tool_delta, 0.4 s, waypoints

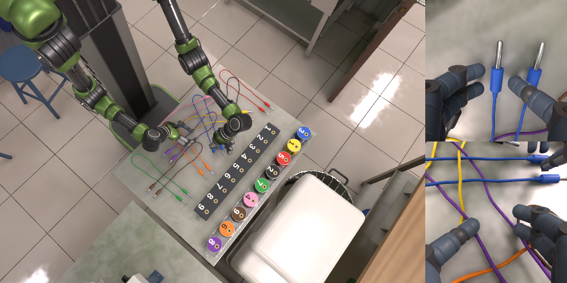R -89 1348 508, 77 63 6, 24 -20 -95, 36, tips 0 -27 145, 12 26 147, -12 26 147. L 51 1348 456, 0 100 0, -95 0 -32, 25, tips 0 22 145, 12 -20 147, -12 -20 147. Base. Camera 1369, 1 94 33, 100 -1 0

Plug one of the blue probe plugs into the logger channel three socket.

R497499501500499499501t500498501i500500501m500500501 L500499508500500500485t500492500i500508500m500508500 B500500500
